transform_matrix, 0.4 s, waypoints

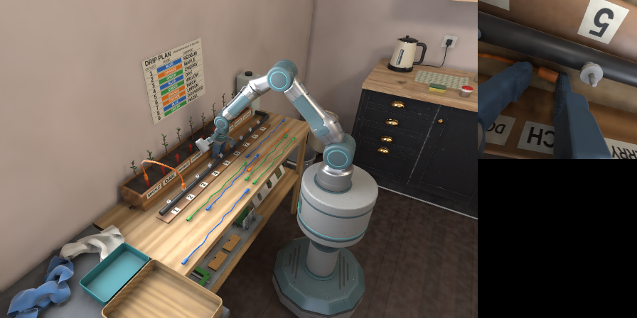R 638 -102 16, 24 -8 -97, 30 95 -1, 37. Base. Camera 170 1177 1001, 21 -78 -60, -97 -25 -1
matrix: -0.924 0.298 0.241 0.638 0.286 0.955 -0.083 -0.102 -0.255 -0.008 -0.967 0.016; gripper: 0.037
base: 0.000 0.000 0.000

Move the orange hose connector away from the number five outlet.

matrix: -0.924 0.298 0.240 0.638 0.286 0.954 -0.084 -0.103 -0.254 -0.009 -0.967 0.015; gripper: 0.000
